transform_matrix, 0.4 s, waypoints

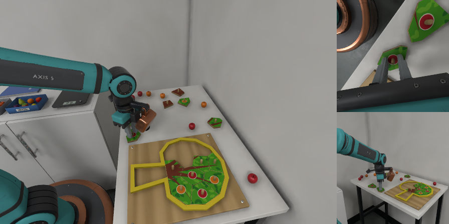R 471 -58 21, 0 0 -100, 91 41 0, 22. Base. Camera 299 -536 483, 48 64 -60, 78 -62 -4
matrix: -0.408 0.913 0.001 0.471 0.913 0.408 0.004 -0.058 0.003 0.002 -1.000 0.021; gripper: 0.022
base: 0.000 0.000 0.000

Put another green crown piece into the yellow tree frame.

matrix: -0.408 0.913 0.001 0.472 0.913 0.408 0.003 -0.058 0.002 0.002 -1.000 0.021; gripper: 0.000
